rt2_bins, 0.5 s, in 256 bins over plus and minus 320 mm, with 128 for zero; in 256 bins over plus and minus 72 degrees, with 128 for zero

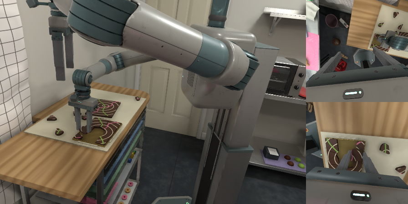R 570 -131 52, 0 0 -100, 90 -43 0, 46. L 586 105 413, 0 0 -100, 0 -100 0, 128. Base. Camera 421 842 634, -17 -90 -40, -99 14 10

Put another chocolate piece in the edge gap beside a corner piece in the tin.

0 128 128 125 128 128 128 170 128 128 128 128 128 128 0 128 128 128
